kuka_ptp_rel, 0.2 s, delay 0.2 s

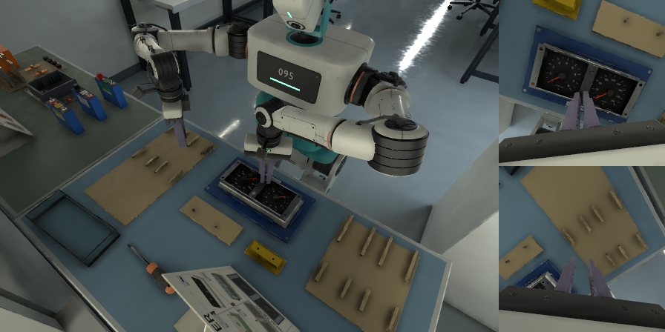R joints 89 56 -76 122 97 -101 110, 376 -223 125, 0 0 -100, -69 -73 0, 28. L joints 108 22 -107 127 -83 73 -48, 296 55 59, 1 1 -100, 49 -87 0, 8. Torso joints 300. Base. Camera 755 340 748, -52 -40 -76, -61 79 1

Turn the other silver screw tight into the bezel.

R: PTP_REL {A1 0.13, A2 -0.06, A3 0.07, A4 -0.04, A5 0.15, A6 -0.13, A7 0.05}
L: PTP_REL {A1 -0.87, A2 0.68, A3 0.97, A4 0.34, A5 -0.58, A6 0.72, A7 -25.15}
L: GRIP(0.0)
SET_torso({t1 -1.1})
